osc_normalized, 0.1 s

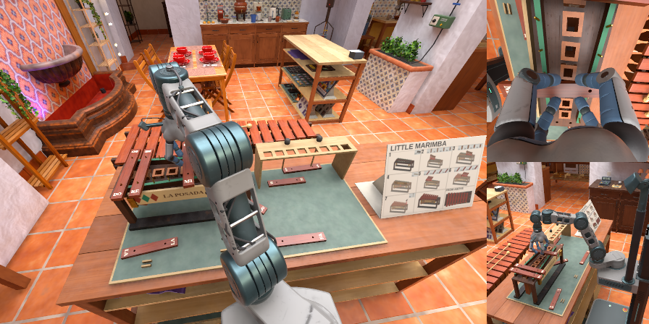R 556 271 271, -1 0 -100, 76 -64 0, 44, tips 0 -30 157, 31 0 156, 0 32 156, -33 0 157. Base. Head -8 43. Camera 22 152 723, 73 -10 -68, -14 -99 0

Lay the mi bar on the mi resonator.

[0.029, 0.142, 0.000, -0.002, -0.007, -0.024, 0.64, 0.000, 0.000, 0.000, 0.000, 0.000, 0.000, 0.000, 0.000, 0.000, 0.000, 0.000, 0.000, 0.000, 0.000, 0.000, 0.000, 0.000]
